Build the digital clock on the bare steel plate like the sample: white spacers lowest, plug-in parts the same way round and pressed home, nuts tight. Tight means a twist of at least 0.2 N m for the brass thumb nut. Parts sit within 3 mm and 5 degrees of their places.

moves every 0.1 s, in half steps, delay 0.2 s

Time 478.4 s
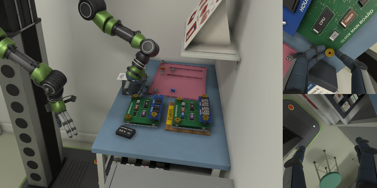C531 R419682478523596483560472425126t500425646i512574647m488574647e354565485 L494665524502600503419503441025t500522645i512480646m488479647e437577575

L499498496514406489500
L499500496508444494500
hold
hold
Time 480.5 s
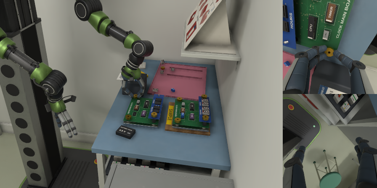C531 R419682478523596483560472425126t500425646i512574647m488574647e354565485 L493665525515599494406516530015t500517645i512484646m488485646e437576572

L501498504503600500500
L501498501501566499500
L499498501501534499500
hold
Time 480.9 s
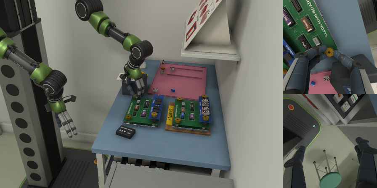C531 R419682478523596483560472425126t500425646i512574647m488574647e354565485 L493665525510599488436516575015t500517645i512484646m488485646e437576570

hold
hold
L500498500500502500500t500493497i500505498m500505498
L499498499500500500500t500498499i500502499m500502499
L499498499500484500500t500501500i500499500m500499500
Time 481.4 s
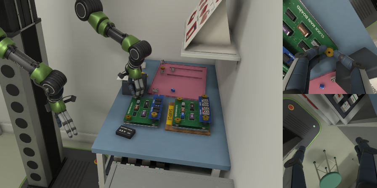C531 R419682478523596483560472425126t500425646i512574647m488574647e354565485 L493665525509599487444516581015t500517645i512484646m488485646e437576570

L497498500500462500500t500502500i500498500m500498500
L496498499500428500500t500502500i500497500m500497500
L496500499500398500500
L497500497500378500500
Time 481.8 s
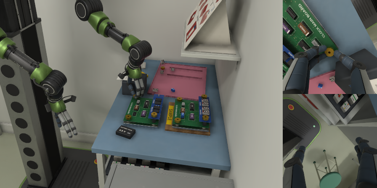C531 R419682478523596483560472425126t500425646i512574647m488574647e354565485 L493665525510599488434516574019t500519645i512482646m488483646e438576570

L497500497500372500500
L497498497500370500500
L499498499500370500500i500501500
L500498497500370500500i500500501m500498500
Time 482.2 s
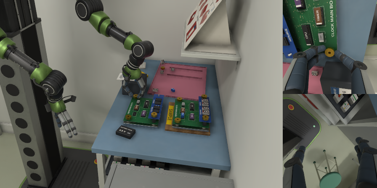C531 R419682478523596483560472425126t500425646i512574647m488574647e354565485 L493665525516599498402516515022t500520645i512481646m488482646e437576572

L500500497499370501500
L500500497499370501500
L501500499499372501500t500501500
L501498499499384499500
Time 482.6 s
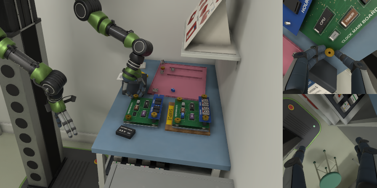C531 R419682478523596483560472425126t500425646i512574647m488574647e354565485 L494665524513599510419516444023t500520645i512480647m488480646e434577576

L501498499499400499500i500499499
L500498500499434499500
Li500499500
hold
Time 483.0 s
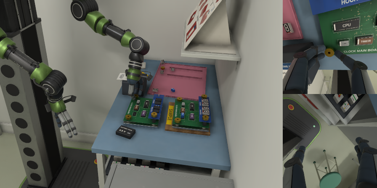C531 R419682478523596483560472425126t500425646i512574647m488574647e354565485 L494665524504599515475516404024t500521645i512480646m488480646e429578579

hold
hold
Lt500496500i500505500m500504500
L499500501500504500500
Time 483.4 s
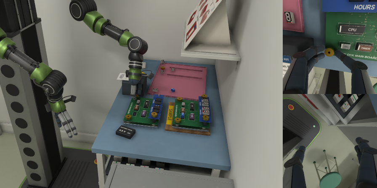C531 R419682478523596483560472425126t500425646i512574647m488574647e354565485 L494665524503599515479515403024t500521645i512479647m488480646e429578579

L497500500500518500500i500505500m500504500
L496500501500538500500i500505500m500505500
L496500501500570500500t500501500i500501500m500501500
L496500504500600500500t500496499i500503499m500503499
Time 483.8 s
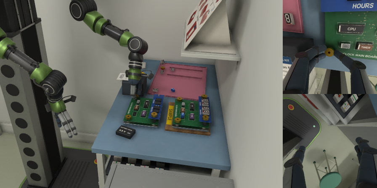C531 R419682478523596483560472425126t500425646i512574647m488574647e354565485 L494665524505599515471516406018t500518645i512483647m488483647e429578579

L497500503500620500500t500492497i500506497m500505498
L497500503500628500500t500489496i500509497m500507498
L497500503501630501500i500508497m500506498
L499500504501630501500m500506498
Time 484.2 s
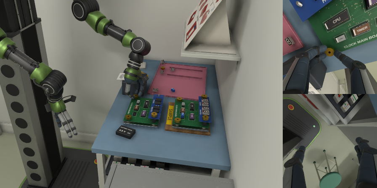C531 R419682478523596483560472425126t500425646i512574647m488574647e354565485 L493665524513599509421516441016t500518645i512485646m488484646e433577576

L499498504501630501500
L499498504500630500500
L499498504500630500500
L501500504500628500500
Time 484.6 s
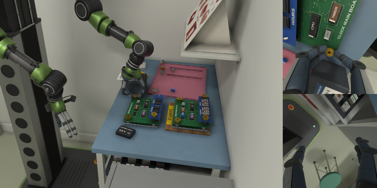C531 R419682478523596483560472425126t500425646i512574647m488574647e354565485 L493665525516599498402516512016t500517645i512485646m488485646e437576572

L501498504501616501500t500492497i500507497m500505498
L500498503501600501500t500491497m500506498
L500498503503566500500i500507498m500505499
L499500501t500493498i500505498m500503499
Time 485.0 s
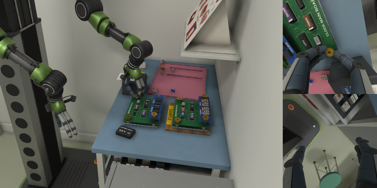C531 R419682478523596483560472425126t500425646i512574647m488574647e354565485 L493665525511599488432516572015t500517645i512485646m488485646e437576571

hold
L497500500500502500500i500506498
hold
hold
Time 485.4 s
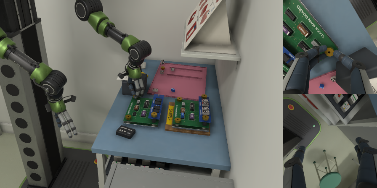C531 R419682478523596483560472425126t500425646i512574647m488574647e354565485 L493665525509599487444516581016t500517645i512484646m488484646e437576570

L499498501500502500500t500497499i500503499m500502499
L499498501500500500500t500501500i500501500m500501500
L497500500500484500500t500502500i500498500m500499500
L497500500500462500500t500503500i500497500m500497500
L496500499499428501500
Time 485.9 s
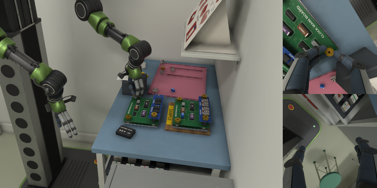C531 R419682478523596483560472425126t500425646i512574647m488574647e354565485 L493665525509599487442516580018t500519645i512483647m488484646e437576570

L497500497500398500500t500501500
L497498497500378500500i500499500m500498500
L497498497500372500500i500499500
L497498497499370501500
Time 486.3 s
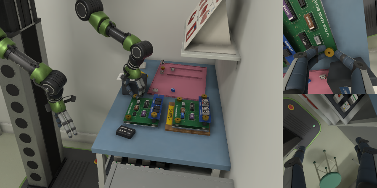C531 R419682478523596483560472425126t500425646i512574647m488574647e354565485 L493665525515599493411516542023t500521645i512481646m488481646e438576571

L499500499499370501500i500499500
L500498497500370500500t500501500
L500500497500370500500
L500498497499370499500
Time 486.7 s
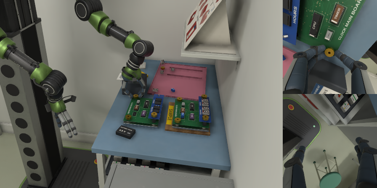C531 R419682478523596483560472425126t500425646i512574647m488574647e354565485 L493665524515599507410516460024t500521645i512480647m488480646e436577574

L501498499499372499500
L501498499499384499500
L501500499499400501500
L499500499499434501500
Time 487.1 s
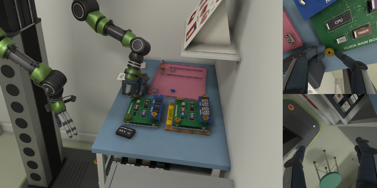C531 R419682478523596483560472425126t500425646i512574647m488574647e354565485 L494665524507599515459516410024t500522645i512480647m488480646e431578578

hold
hold
L499500501
hold
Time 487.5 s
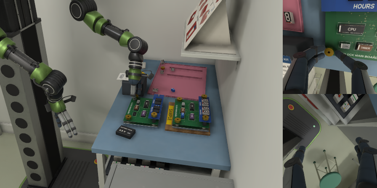C531 R419682478523596483560472425126t500425646i512574647m488574647e354565485 L494665524503599515479516403024t500522645i512480647m488480646e429578579

hold
Lt500496500i500505500m500504500
L499500501501504499500
L499500501501518499500t500496500i500505500m500504500
L499500501499538499500t500499500i500501500m500499500
L497500503499570499500t500497499i500503499m500502499
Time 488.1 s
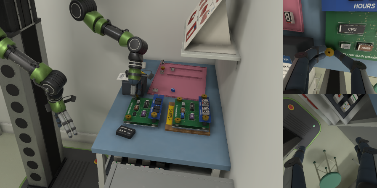C531 R419682478523596483560472425126t500425646i512574647m488574647e354565485 L494665524505599516474516405019t500519645i512483647m488483647e429578579

L496500504500600500500t500493497i500506497m500505498
L496500504500620500500t500490496i500508497m500508497
L496498504501628501500
L496498504500628500500m500507498
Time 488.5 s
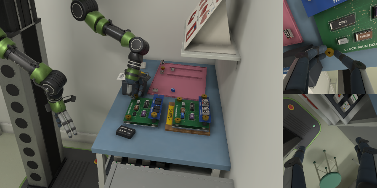C531 R419682478523596483560472425126t500425646i512574647m488574647e354565485 L493665524512599512433516427017t500518645i512484646m488483646e432578577

L497498506501630501500
L499498504501630501500
L500498506501630501500
L500498506500630503500
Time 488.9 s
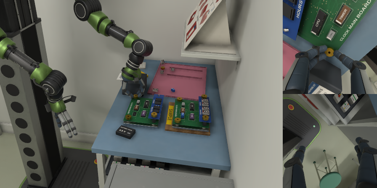C531 R419682478523596483560472425126t500425646i512574647m488574647e354565485 L493665525517599499401517503016t500518645i512485646m488484646e436577573

L501498504500628503500
L501498504501616501500
L501498504500600500500
L500498503500566500500
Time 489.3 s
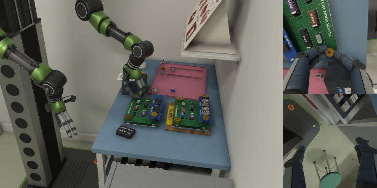C531 R419682478523596483560472425126t500425646i512574647m488574647e354565485 L493665525512599490423516561016t500518645i512485646m488484646e438576571

hold
hold
hold
hold
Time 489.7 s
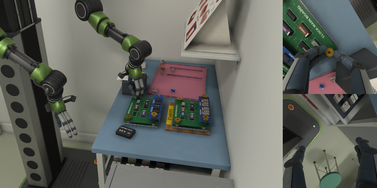C531 R419682478523596483560472425126t500425646i512574647m488574647e354565485 L493665525508599487443516581016t500517645i512485646m488484646e437576570

L499500501500502500500t500495498i500503499m500503499
L499500501500500500500t500499500i500501500m500501500
L497498500501484499500t500502500i500498500m500498500
L497498500501462499500t500502500i500498500m500498500
L496500499501426499500
L497500497500398500500
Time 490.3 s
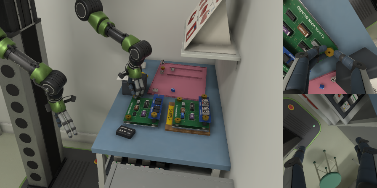C531 R419682478523596483560472425126t500425646i512574647m488574647e354565485 L493665525509599487440516579019t500519645i512483646m488483646e437576570

L497500497500378500500i500498500m500499500
L497498497500372500500i500498500
L497498497500370500500
L499498499499370501500
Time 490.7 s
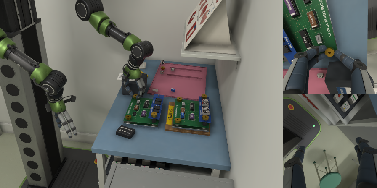C531 R419682478523596483560472425126t500425646i512574647m488574647e354565485 L493665525515599495407516533021t500520645i512482646m488482646e438576572

L500498497499370501500i500499500m500499500
L500500497499370501500t500501500
L500500497500370500500
L501500499500372500500
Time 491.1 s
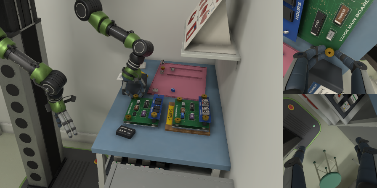C531 R419682478523596483560472425126t500425646i512574647m488574647e354565485 L493665524514599507410516460022t500520645i512480646m488481646e435577575

L501500499500384500500
L501498499499400499500
L500498500499434499500t500500501m500499501
hold
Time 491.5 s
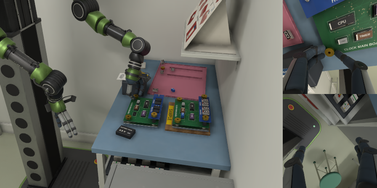C531 R419682478523596483560472425126t500425646i512574647m488574647e354565485 L494665524505599515465516408024t500521645i512480646m488480646e430578578

hold
hold
hold
L499500501500502500500t500494500i500504500m500506500
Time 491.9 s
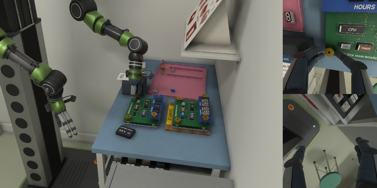C531 R419682478523596483560472425126t500425646i512574647m488574647e354565485 L494665524503599515480516403024t500521646i512480646m488479647e429578579

L499500501500506500500
L497500500500518500500t500494500i500504501m500506500
L496500501500536500500t500500499i500505500m500501499
L497500503500570500500t500497499i500501500m500503499
L496500504500600500500t500493497i500504498m500506498
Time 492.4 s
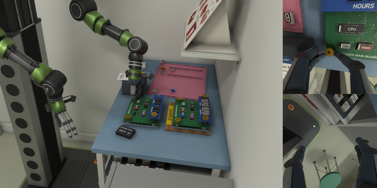C531 R419682478523596483560472425126t500425646i512574647m488574647e354565485 L494665524504599515474516405018t500518646i512483647m488482648e429578579

L496500504500620500500t500488496i500507497m500508497
L496500504500628500500t500486495i500509497m500509497
L497500503500630503500i500508497
L499500504500630503500
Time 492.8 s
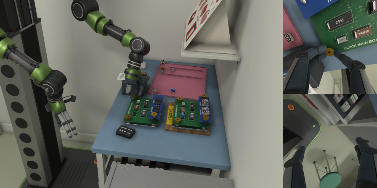C531 R419682478523596483560472425126t500425646i512574647m488574647e354565485 L493665524513599509421516441016t500518646i512484647m488484647e433577576

L500500506501630501500
L500500506500630500500
L501500504500630500500
L501498504501628501500
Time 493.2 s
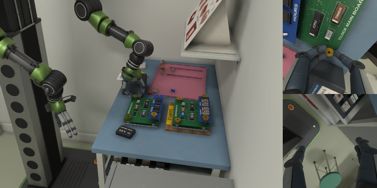C531 R419682478523596483560472425126t500425646i512574647m488574647e354565485 L493665525516599498402516512016t500517646i512484647m488484647e437576572

L503498503501618501500
L501500501503600500500
L501500501501566499500
L500500500500534500500
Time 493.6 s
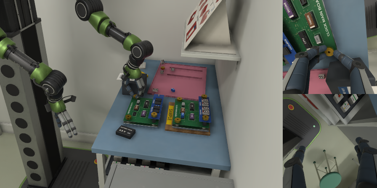C531 R419682478523596483560472425126t500425646i512574647m488574647e354565485 L493665525511599489428516567016t500517646i512483647m488484647e438576570

hold
Lt500490496m500507498
Lt500489496
Lt500488496i500509497m500508498
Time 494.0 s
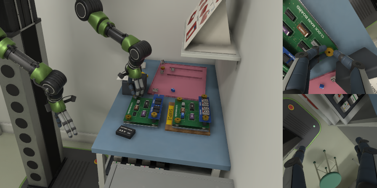C531 R419682478523596483560472425126t500425646i512574647m488574647e354565485 L493665525508599487444515581016t500517646i512484646m488484647e437576570

Lt500494498i500504499m500504499
L499500499500502500500t500499500i500500501m500501500
L497500500501492499500t500501500i500498500m500499500
L497500500501474499500t500502500i500497500m500497500
L497500500501444499500t500503499i500497499m500496499
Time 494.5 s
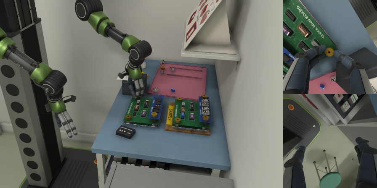C531 R419682478523596483560472425126t500425646i512574647m488574647e354565485 L493665525509599487443515581019t500519646i512483647m488483647e437576570

L497500497499412499500m500497500
L497498497499388499500i500499500m500498500
L497498497500376500500
L497498497499372501500
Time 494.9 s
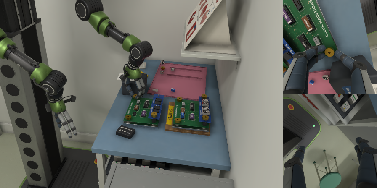C531 R419682478523596483560472425126t500425646i512574647m488574647e354565485 L493665525515599492415516550025t500522645i512480646m488480647e438576571

L497500497499370501500
L499500499499368501500
L500498497500368500500
L501498499500370500500
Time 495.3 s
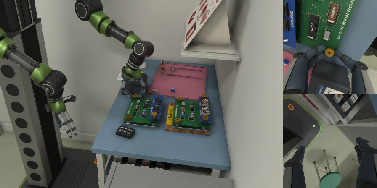C531 R419682478523596483560472425126t500425646i512574647m488574647e354565485 L493665524515599506406516469025t500522645i512480647m488479647e436577573

L500498497500370500500
L501500499500378500500
L501500499499390499500
L501500499499416499500
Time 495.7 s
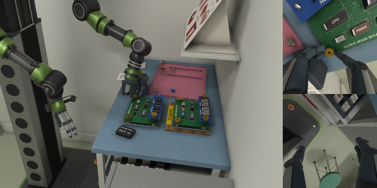C531 R419682478523596483560472425126t500425646i512574647m488574647e354565485 L494665524507599515452516414025t500522645i512480647m488479647e432578577

L499500501499450499500
hold
hold
hold
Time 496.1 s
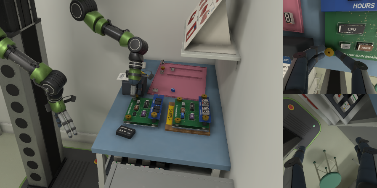C531 R419682478523596483560472425126t500425646i512574647m488574647e354565485 L494665524503599516480516403025t500522645i512480647m488479647e429578579

hold
L500498500500502500500t500496500i500505500m500506500
L500498500500506500500
L497498500500520500500t500496500i500505500m500506500
L496500501500538500500t500501500i500501500m500501500
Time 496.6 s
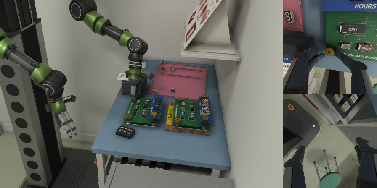C531 R419682478523596483560472425126t500425646i512574647m488574647e354565485 L494665524503599516479516404020t500519645i512482647m488483647e429578579

L496500501500570500500t500496499i500504499m500504499
L497500503499600501500t500492497i500507497m500506497
L497500503499620501500t500490496i500509496m500508496
L497500503499628501500t500493497i500507497m500505497
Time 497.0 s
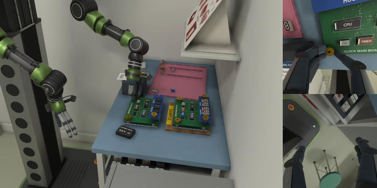C531 R419682478523596483560472425126t500425646i512574647m488574647e354565485 L493665524510599513440516421015t500517645i512484646m488486646e431578577

L497498503500630500500t500492497m500505498
L497498503500630500500m500506498
L499498504501630501500i500506498
L499498504501630501500
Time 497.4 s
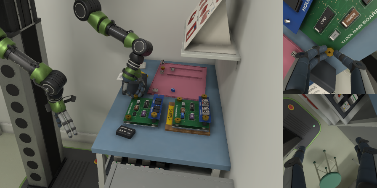C531 R419682478523596483560472425126t500425646i512574647m488574647e354565485 L493665525516599502403516484014t500517644i512485646m488486645e436577574

L500498506501630501500
L501498504501628501500
L500498503501618501500
L500498503501600501500
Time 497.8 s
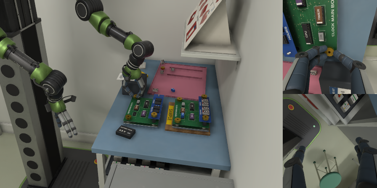C531 R419682478523596483560472425126t500425646i512574647m488574647e354565485 L493665525514599492413516547014t500517644i512485646m488486645e438576571

L499498501500566500500
L499500501500534500500
Li500504499m500504499
Lt500497499i500500501m500501500
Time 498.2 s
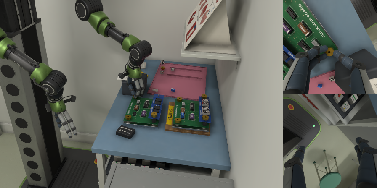C531 R419682478523596483560472425126t500425646i512574647m488574647e354565485 L493665525509599487444515581013t500517644i512486645m488487645e437576570

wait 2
L500500500500502500500t500498500i500501500m500501500
L499500499500500500500t500499500
L497502500500484500500t500501500i500499500m500499500
L497502500500460500500t500502500i500497500m500497500
